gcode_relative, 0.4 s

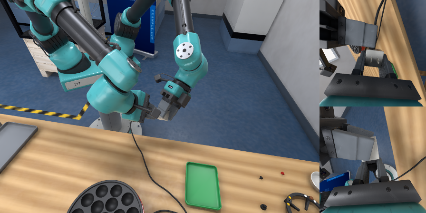R 680 30 144, -1 70 -71, 60 -57 -56, 22. L 719 65 158, 22 -68 -70, 1 72 -70, 35. Camera 1034 -163 565, -60 39 -69, 50 86 5

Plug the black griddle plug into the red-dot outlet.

T1 G91 G1 X-5.2 Y-2.7 Z-2.5 A0.0 B0.0 C0.0 S14.2
T2 G91 G1 X0.0 Y0.0 Z0.0 A0.0 B0.0 C0.0 S26.0
